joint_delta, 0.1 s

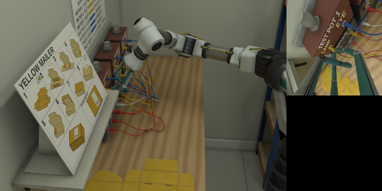R joints 93 51 -55 92 -126 100 49, 720 -335 272, 57 -23 -78, -73 30 -62, 36, tips 0 53 154, 9 6 200, -8 4 200. Torso joints 262. Base. Camera 891 945 1038, -20 -82 -53, -97 25 -3

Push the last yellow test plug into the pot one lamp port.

R526499510521516541509498t500500500i500500500m502498497 B500500500
